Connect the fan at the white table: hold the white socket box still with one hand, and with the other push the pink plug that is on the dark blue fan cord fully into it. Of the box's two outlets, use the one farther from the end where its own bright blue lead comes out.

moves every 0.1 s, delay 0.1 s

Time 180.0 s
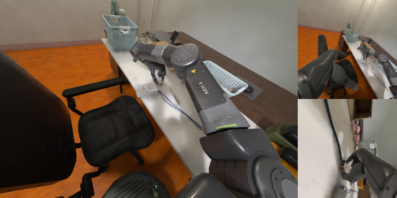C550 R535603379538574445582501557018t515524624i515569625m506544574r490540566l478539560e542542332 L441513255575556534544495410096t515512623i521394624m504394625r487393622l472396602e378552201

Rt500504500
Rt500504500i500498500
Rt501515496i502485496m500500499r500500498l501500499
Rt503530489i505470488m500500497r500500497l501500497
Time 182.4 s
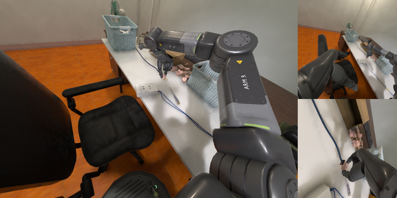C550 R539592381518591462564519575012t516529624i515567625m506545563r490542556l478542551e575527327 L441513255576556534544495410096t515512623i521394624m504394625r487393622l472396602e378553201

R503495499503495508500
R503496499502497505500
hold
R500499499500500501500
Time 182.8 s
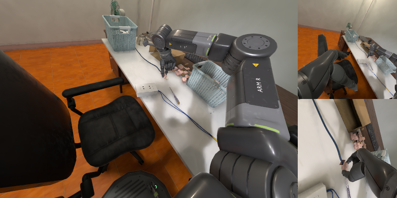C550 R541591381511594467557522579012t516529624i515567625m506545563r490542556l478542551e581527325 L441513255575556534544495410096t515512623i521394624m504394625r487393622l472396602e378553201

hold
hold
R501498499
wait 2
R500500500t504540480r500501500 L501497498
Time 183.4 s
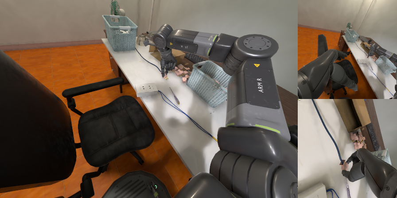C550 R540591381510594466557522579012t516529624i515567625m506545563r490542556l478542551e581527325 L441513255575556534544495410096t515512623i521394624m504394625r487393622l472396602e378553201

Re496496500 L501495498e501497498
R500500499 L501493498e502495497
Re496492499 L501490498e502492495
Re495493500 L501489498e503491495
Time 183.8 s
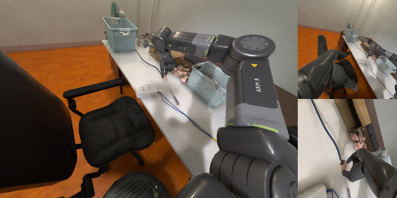C549 R539594382511594466557522579012t515529624i515567625m506545563r490543556l478542551e579528327 L440513256575556534544495410096t515512623i521394624m504394625r487393622l472396602e378553201

Re495492499 L500486499e503489495
R500500499500499500500e494490499 L501484498501500500500e504487494
Re493490499 L500484499e504486493
Re492488498 L500481499e505483493
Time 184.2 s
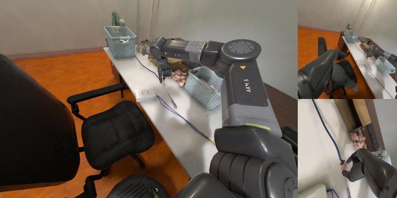C547 R535603387511593466556522580012t515529624i515567625m506545563r490543556l478542551e573532331 L437515261575556534544496410096t515512623i521394624m504394625r487393622l472396602e377556203

Re492488498 L500480499e505481493
Re491488498 L501479499e505480493
R501500499e491490498 L500479499e505480494
Re491489498 L500478499e505479494
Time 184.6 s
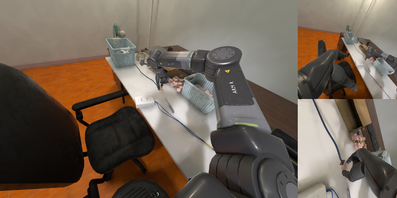C545 R532613393511593466556522580012t515529624i515567625m506545563r490543556l478542551e567537336 L434517266575556535545496411096t515512623i521394624m504394625r487393622l472396602e376557205

Re492490498 L500478499e504479495
Re492492498 L500477499e504478497
Re493493497 L500478500e504479497
Re492491497 L501479500e504479495
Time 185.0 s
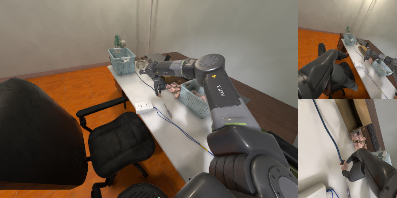C543 R528623398511593466555522580012t515529624i515567625m506545563r490543556l478542551e560543339 L431518270575556535545496411096t515512623i521394624m504394625r487393622l472396602e375557207

Re491492497 L501482499e504482495
Re491493497 L500482499e504482495
R500498499e491493496 L500481499e504480494
Re491493496 L500481499e503480493
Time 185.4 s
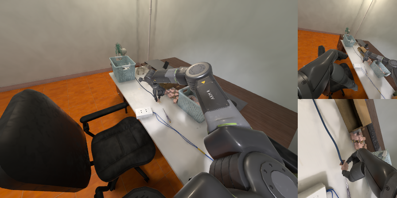C541 R525634403511593466555522580012t515529624i515567625m506545563r490543556l478542551e553551343 L428520275575556535545496411096t515512623i521394624m504394625r487393622l472396602e373561210

Re491494496 L500483499e503482494
Re492495496 L500485500e503484495
R500498499e493495497 L500487500500500500500e502486496
Re495497498 L500489499e501488497
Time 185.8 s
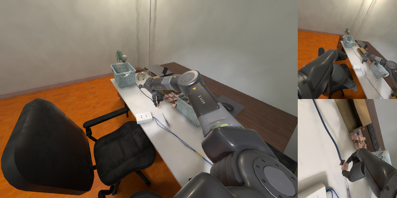C539 R523642406511593466555522580012t515529624i515567625m506545563r490543556l478542551e548556345 L426522278575556535545496411096t515512623i521394624m504394625r487393622l472396602e372562210

R501498499e497498498 L500491499e501491499
Re498498498 L501493499500500500500e501493499
R501497500 L501495499e500497498
L500498499
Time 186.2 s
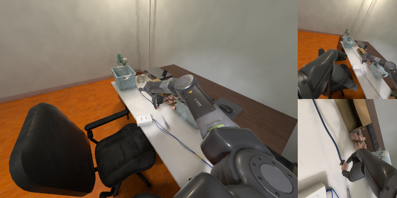C539 R522646407511593466555522580012t515529624i515567625m506545563r490543556l478542551e546559345 L425523280575556535545495411096t515512623i521394624m504394625r487393622l472396602e372563210

hold
hold
hold
R500498498501500501500t504539481 L504499503t500497501i500503501m500504500r500504500l500503502
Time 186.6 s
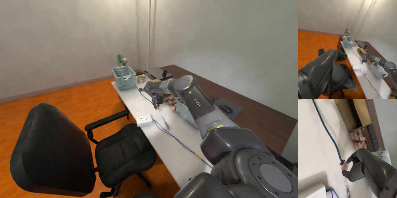C539 R522645407511594466555522580012t515529624i515567625m506545563r490543556l478542551e546559345 L424523280575556535545495411096t515512623i521394624m504394625r487393622l472396602e372563210

R499497497501499502500 L507501508500501501500t500496501i500505501m500505500r500505500
R499496497502497504500e515496500 L512504516499501502500t500495501m500505500r500505500l500503502
R498495497503496506500e521497500 L516507523499501502500t500495501i500503501m500502500r500503500l500502501
R498494495504495507500 L521510532500502503500t500488502i500507501m500504500
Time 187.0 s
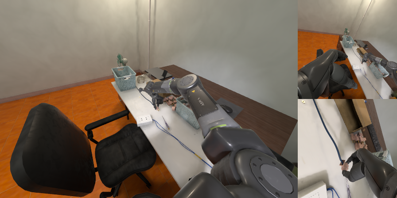C539 R522644406508595469551523583012t515529624i515567625m506545563r490543556l478542551e552558345 L429525287574558533544495410093t515507624i521399625m504399625r488399622l472399604e373562217

R496493493505493509500 L525512538500503504500t499500500i500501500m500501500
R496493493505493510500e528494497 L527513541499503504500t500502499
R495493493505493510500e528500496 L528513542499503504500
R495493492505492510500e526501496 L528514543500503504500
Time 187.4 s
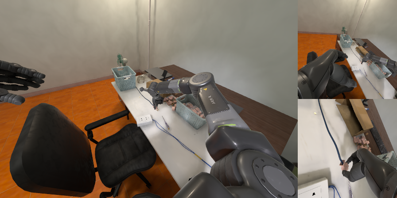C539 R519642404497597477539522589012t515529624i515567625m506545563r490543556l478542551e564555344 L440532304572563529539496408090t515505624i521401626m504400625r488399622l472400605e377562233

R496493492505492510500e526498494 L528514543500502505500t500501500
R495492493505493510500e523499494 L528514543500502505500
R495493493505493510500 L527514543500503504500
R495493492505492510500 L527514543500503504500
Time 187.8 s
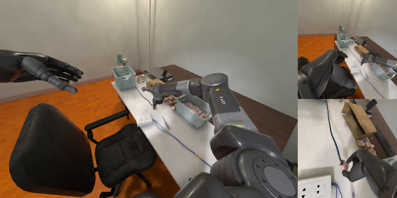C539 R516640401485597483525520595012t515529624i515567625m506545563r490543556l478542551e574555341 L452538323569568524535498406092t515507624i521400626m504400625r488399622l472400605e385561249

R495493492505492510500 L527513542499502504500
R495493492505493510500 L526513542500502504500
R496493492505493510500 L526514543500502504500
R495493492505493510500 L527514543500502504500
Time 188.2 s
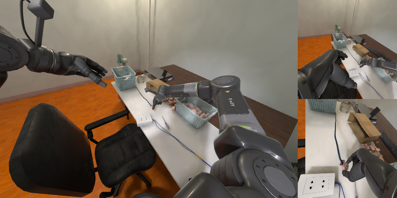C539 R513637398471595489510515598012t515529624i515567625m506545563r490543556l478542551e583555337 L465546345565573520531499405092t515506624i521400625m504400625r488399622l472400605e396559263

R495493492505492510500 L527513543500503504500
R495494493505492510500 L527514543500503504500
R495494493505493510500 L527514543500502504500
R495494492505493510500 L525516541500502503500e536487521
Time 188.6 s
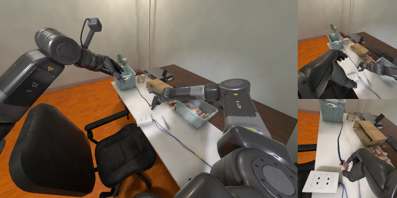C539 R511635396460591491499509600012t515529624i515567625m506545563r490543556l478542551e589557333 L475552361562577516527499404092t515506624i521400625m504400625r488399622l472400605e411555274

R495493492505493510500 L523520538500502503500e532481516
R495495492505493510500 L519525532500501503500e527482511
R495497491504493510500 L515531525500501502500e522488508
R495498491502495510500 L510538518e514496505
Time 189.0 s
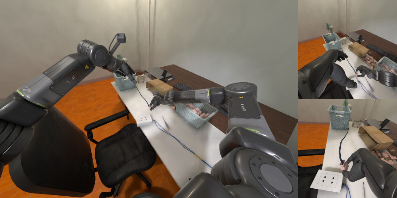C539 R508634393448585492488502599012t515529624i515567625m506545563r490543556l478542551e593559330 L484564376559580513523499403092t515506624i521400625m504400625r488399622l472400605e423549279

R496501490501496510500 L505545512e508507504
R496502489501496511500 L503549509501499500500
R496504489500496511500 L503552507
R496505489499497511500 L504552506
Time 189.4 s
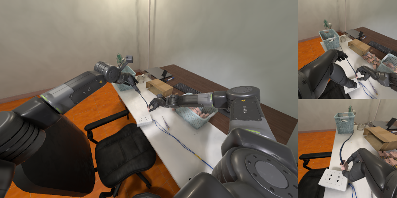C539 R506635388435575489481498598012t515529624i515567625m506545563r490543556l478542551e596562328 L487588381558580514523500403092t515506624i521400625m504400625r488399622l472400605e426555281

R496505489499497511500 L504552505
R496505489499497510500 L504552505
R496504489500497510500 L504550504
R496503490500498509500 L502548501
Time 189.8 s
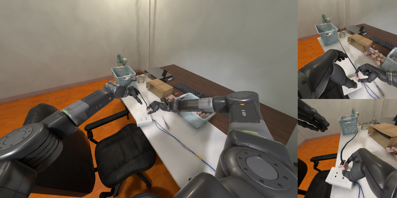C539 R504637384426565485478497597012t515529624i515567625m506545563r490543556l478542551e598567326 L489608384558580514523500403092t515506624i521400625m504400625r488399622l472400605e431568281

R498503492500498507500 L501546498
R498501495500499505500 L500542495
R498500496500499503500 L500539492
R499499497 L499537489
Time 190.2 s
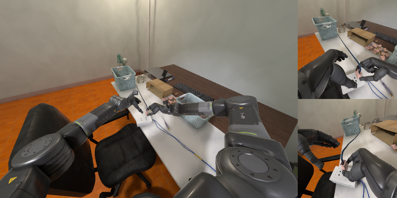C539 R503638382421559483476496597012t515529624i515567625m506545563r490543556l478542551e598570326 L489627382558580514523500403092t515506624i521400625m504400625r488399622l472400605e434578280

L499535489
L499529490
L499522492
L499516493
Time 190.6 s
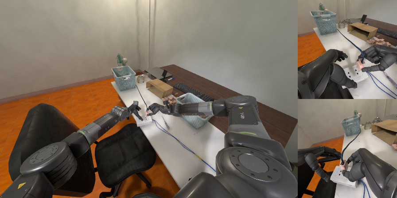C539 R503638382421559483476496597012t515529624i515567625m506545563r490543556l478542551e598570326 L489640379558580514523500403092t515506624i521400625m504400625r488399622l472400605e434585278

L499509495
L499503497
hold
hold
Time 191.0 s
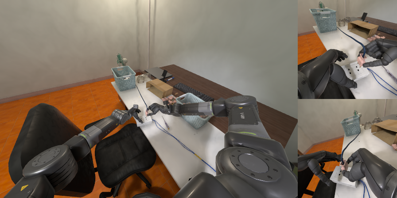C539 R503638382421559483476496597012t515529624i515567625m506545563r490543556l478542551e598570326 L488643378558580514524500403092t515506624i521400625m504400625r488399622l472400605e434586277

hold
hold
R499498498
R498498497
L499497498
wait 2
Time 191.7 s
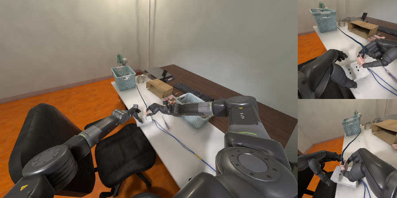C539 R502638382421559483476496597012t515529624i515567625m506545563r490543556l478542551e598570326 L488643378558580514524500403092t515506624i521400625m504400625r488399622l472400605e434586277

hold
L499501498
L498504498
L496509497
L494512497t500497500i500502500m500503500r500503500l500499500
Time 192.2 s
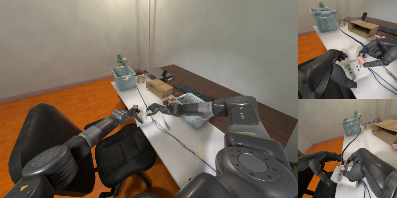C539 R502638382421559483476496597012t515529624i515567625m506545563r490543556l478542551e598570326 L488645378558580514524500403092t515506624i521400625m504400625r488399622l472400605e434587277

L493514496t500491500i500508500m500508500r500508500l500503502
L494513496t500488500i500512500m500512500r500512500l501507503
L495512497t500488500i500511500m500512500r500512500l501510504
L496510497t500497500i500501500m500501500r500506500l500508503
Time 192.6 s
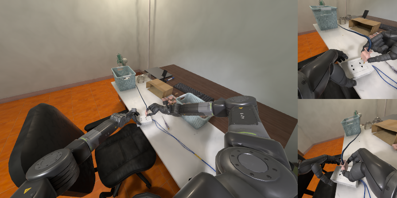C539 R502638382421559483476496597012t515529624i515567625m506545563r490543556l478542551e598570326 L485651377558580514523500403072t515497624i521410626m504409625r488409622l472404607e436591276

L498507498t500488500i500505500m500503500r500505500l500508502
L498504498t501475498i500512500m500505499
L499501498t502467495i499517499m500509499
Lr500505500
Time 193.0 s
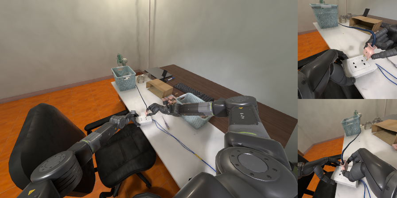C539 R502638382421559483476496597012t515529624i515567625m506545563r490543556l478542551e598570326 L484654377558580514523500403066t516492625i521412626m504412625r487413622l473414609e437592275

Lt501468495i499519499m500511499l500502500
hold
L500500498t500470495
Lt500471495i499517499m500510499
Lt500473496i499516499m500509499
Lt499475496i499515499
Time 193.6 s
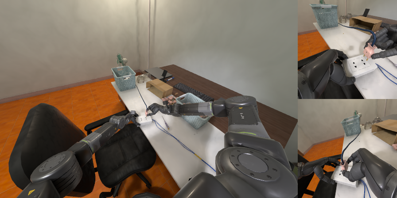C539 R502638382421559483476496597012t515529624i515567625m506545563r490543556l478542551e598570326 L484654377558580514523500403065t516491625i521412626m504412625r487414622l473416609e437592275

R497499498 Lt499476497m500508499
R494500497501500499500 Li500514499
R488501495501499497500 Lt499477497
R484502494502499496500 Lt499478498i500513500
R482503493503499496500 Lt499479498r501503500
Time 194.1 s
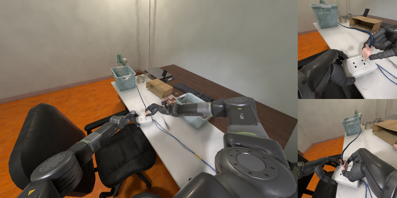C539 R499639381423561483475496597012t515529624i515567625m506545563r490543556l478542551e596573326 L484654377558580514524500403065t516492624i522412625m504412625r487415622l473416609e437592275

R484504493502499496500 Li499512500m500507500
R488503496
R492503497502500499500 Lt499475497i499514499m500508499r501504500
R496504497501500499500 Lt499474496i499515499
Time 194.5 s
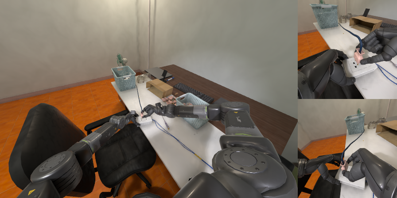C539 R493641380426565483474495596012t515529624i515567625m506545563r490543556l478542551e595580325 L484654377558580514524500403065t516492624i521412625m504412625r487415622l473416609e437592275

R498502498 Lt499473496
R499500499 Lt499474496
Lt499475497i499514499
Rt504539481i509457476 Lt499476497
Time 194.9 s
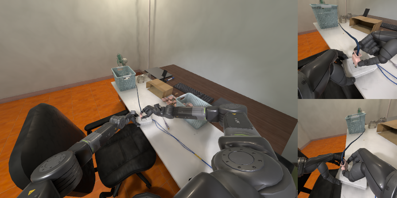C539 R492642379426566483474495596012t515529624i515567625m506545563r490543556l478542551e594581325 L484654377558580514524500403065t516492624i521412625m504412625r487415622l473416609e437592275

R500498499501500500500 Lt499477498i499513500r501503500
Lt499478498i499512500m500507500
Lt498479498
Lt498478498
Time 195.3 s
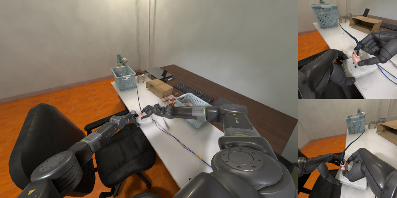C539 R492642380426566484474494596012t515529624i515567625m506545563r490543556l478542551e594581325 L484654377558580514524500403065t516492624i521412625m504412625r488415622l473416609e437592275

R499499498500499499500 Lt499477497i499513499
R499500498500498497500
R500500499 Lt499475497i500514500m500508499
hold
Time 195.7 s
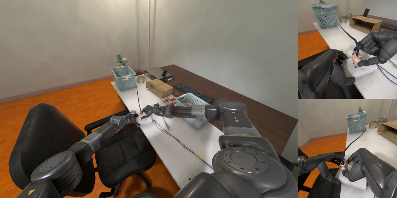C539 R492643379428568482472495596012t515529624i515567625m506545563r490543556l478542551e593579327 L484654377558580514524500403065t516492624i521412625m504412626r488415622l473416609e437592275

R500501498 Lt499476497
R499501498
R499502498
R499501499 Lt499474497i499515499r501504500
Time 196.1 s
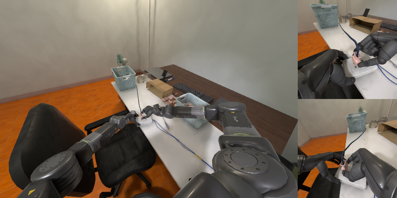C539 R492644379428568482472495596012t515529624i515567625m506545563r490543556l478542551e593579327 L484654377558580514524500403065t516492624i522412626m504412625r488415622l473416609e437592275

hold
R500499499
hold
hold
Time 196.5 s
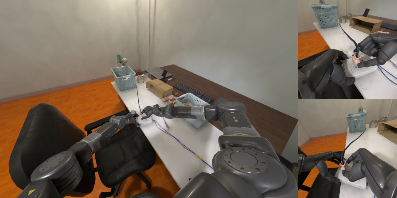C539 R492644379428568482472495596012t515529624i515567625m506545563r490543556l478542551e593579327 L484654377558580514524500403065t516492624i522413626m504412625r488415622l473416609e437592275

hold
R500500498
R500501498
R500503498500499501500
R500504498
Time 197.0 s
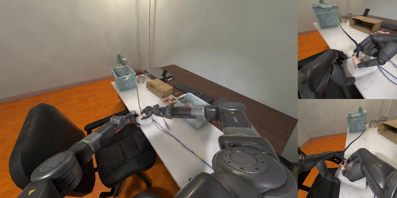C539 R492645379428567482472495596012t515529624i515567625m506545563r490543556l478542551e593579327 L484654377558580514524500403065t516492624i522413626m504412625r488415622l473416609e437592276

R500505499
R500507498499500501500
R500507498
R500504498t502539481
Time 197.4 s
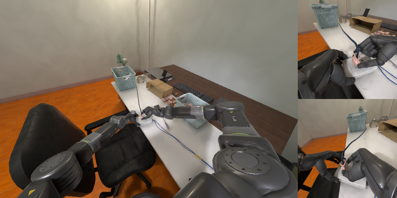C539 R493646380427566481471495596012t516529624i515567625m506545563r490543556l478542551e592579328 L484654377558580514524500403065t516492624i522412626m504412625r488415622l473416609e437592276

R500503498
hold
hold
hold
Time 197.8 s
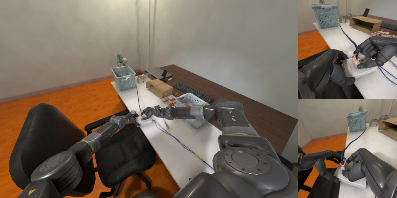C539 R493647380427565481471495596012t516529624i515567625m506545563r490543556l478542551e592579328 L484654377558580514524500403065t516492624i522412626m504412625r488415622l473416609e437592276

hold
R500501498t500521493i504476492
R499499499t500501500i500499500
Rt500499500i500501500
R499499499t500499500i500502500
R500496499t500499500i500502500
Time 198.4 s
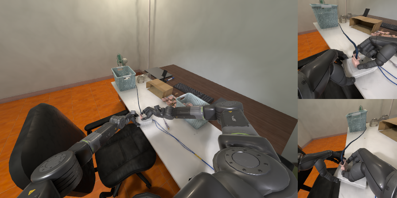C539 R492647380427566481471495596016t516526624i515569625m506545563r490543556l478542551e591579328 L484654377558580514524500403065t516492624i522413626m504412625r488415622l473416609e437592276

R500492499i500500499
R500488500500500498500t500493500i500505500m500499503r500499502l500499501
R499484500500500496500t499492500i500505500m500499506r500498504l501497503
R499482499500501494500t499495500r500499503l501498505
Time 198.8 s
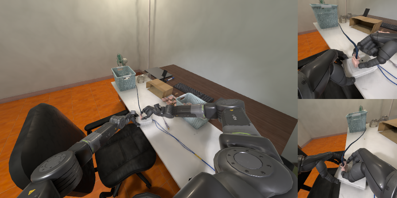C539 R493642380429568481471496596022t516521624i515573625m506544565r490542558l478541552e592575329 L484654377558580514524500403065t516492624i522413626m504412625r488415622l473416609e437592275

R499482497500501493500t499499500i501500500m500500506r500499506
R499485497500501494500i500499500m500500506l500500502
R499489498500501495500t500501500r500499505l500501503e499490503
R499494498r500500502l500500503
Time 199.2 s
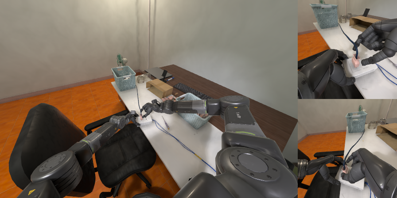C539 R493636380435574482473499596023t515520624i515574625m506543573r490540564l478540557e593571329 L484654377558580514524500403065t516492624i522413626m504412625r488415622l473416609e437592276

R499497499500500499500r500500502
Rm500500501
Rl500500501
hold
Rt500506500i500495500
Rt500511500i500489500
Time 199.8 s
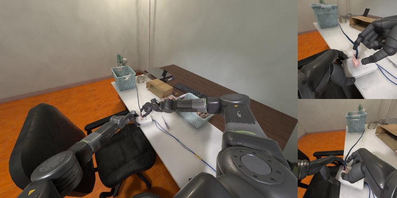C539 R493637380436574482473500596023t515520624i515574625m507543574r490540566l478539559e593570330 L484654377558580514524500403065t516492624i522413626m504412625r488415622l473416609e437592275

Rt500512500i501488500
Rt500511500i501489500
Rt501510497i502490497m500500499r500500499
Rt499500500i500499500m499500500r500500501
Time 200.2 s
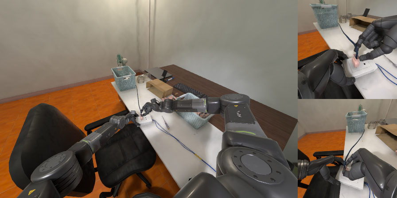C539 R493637380436574482473499596003t515533624i516560625m507543574r490540566l478540559e593570330 L484654377558580514524500403065t516492624i522413626m504412625r488415622l473416609e437592275

Rt500501500i500499500
Rt501514495i502486495m500500498r500500499l501500499
Rt500499501i500501501m501500500r499500500l501500500
Rt500505499i500496499r500500499
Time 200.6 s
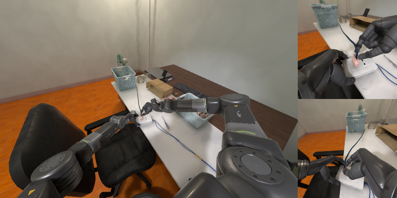C539 R493637380436574482473499596000t516540623i516554624m506543573r490540566l479540559e593570330 L484654377558580514524500403065t515492624i522413626m504412625r488415622l473416609e437592275

Rt501510496i502490496m500500497r500500497l500500498
Rt501514495i502486495
Rt499495502i499504502m499500501r500500501l500499501
Rt499493502i499505502m500500502r500500502l500500502
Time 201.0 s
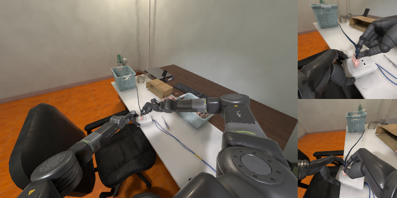C539 R493637380436574482473499596000t516541623i516554624m506544571r490540563l479540557e593570329 L484654377558580514524500403065t515492624i522413626m504412625r488415622l473416609e437592275

Ri499506502
Rt500497501i500503501m500500501r500500501l500500501
Ri500500499m500500501
Rt500501500
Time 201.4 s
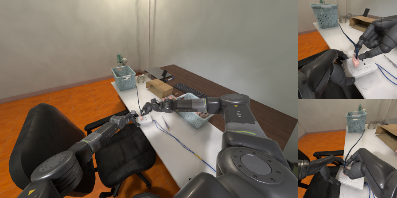C539 R493637380436574482473499596001t515534625i516558626m506544574r490540566l478539560e593570330 L484654377558580514524500403065t515492624i522413626m504412625r488415622l473416609e437592275

Ri500499499
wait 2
R499500499
R499502499 Lt500474497i498514499
R500504498
R500504498
